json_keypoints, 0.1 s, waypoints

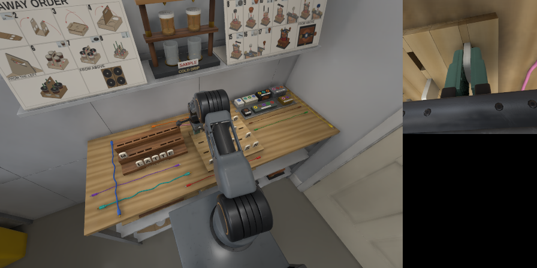R 599 -73 43, 0 0 -100, 100 2 0, 7. Base. Camera 10 138 804, 57 -24 -79, -38 -92 0
{"arm": {"points": [598.7, -73.4, 162.6, 585.4, -73.7, 42.6, 612.8, -73.2, 42.7]}, "base": [0.0, 0.0, 0.000]}

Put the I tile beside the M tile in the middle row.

{"arm": {"points": [599.1, -74.0, 171.5, 589.0, -73.6, 51.5, 609.3, -73.2, 51.6]}}
